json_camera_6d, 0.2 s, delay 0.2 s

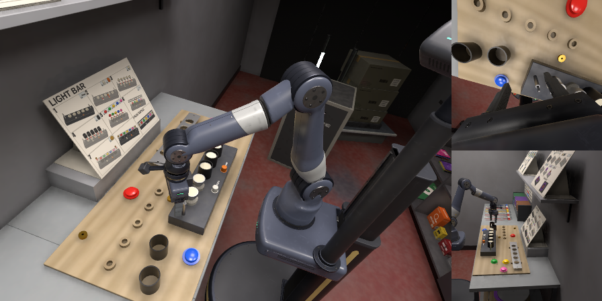R -155 157 774, -16 75 64, -34 -65 68, 72. Base. Camera 795, 17 -76 -63
{"arm": {"position": [-0.155, 0.157, 0.774], "rotation": [-0.928, 0.108, -0.356, -0.336, -0.654, 0.677], "gripper": 0.072}, "base": [0.000, 0.000, 0.000]}

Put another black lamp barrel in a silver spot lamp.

{"arm": {"position": [-0.188, 0.224, 0.727], "rotation": [-0.935, 0.085, -0.345, -0.314, -0.654, 0.688], "gripper": 0.072}, "base": [0.000, 0.000, 0.000]}
